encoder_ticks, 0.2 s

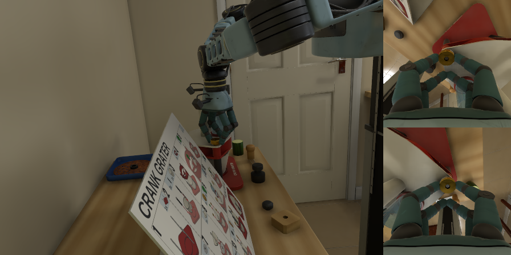R joints 90 42 -112 110 -98 69 -4, 420 -147 153, 0 1 -100, -29 -96 0, 23, tips 18 -18 130, 19 21 131, -19 5 127, -19 -7 127. L joints 77 21 -97 96 -104 80 35, 425 20 154, 0 0 -100, 74 -67 0, 24, tips 19 19 131, 19 -21 131, -19 -6 127, -19 6 127. Torso joints 809. Base. Camera 480 815 414, 2 -96 -27, -99 0 -10
3075,2531,769,3305,934,2832,2006,23,18,-18,130,19,21,131,-19,5,127,-19,-7,127,2926,2285,945,3145,869,2957,2448,24,19,19,131,19,-21,131,-19,-6,127,-19,6,127,809,0,0,2048

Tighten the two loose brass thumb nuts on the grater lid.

3053,2514,797,3287,927,2847,2419,9,18,-5,126,19,1,123,-19,-1,123,-19,0,123,2950,2314,916,3182,883,2937,2014,9,19,5,126,19,-2,123,-19,0,124,-19,0,124,809,0,0,2048
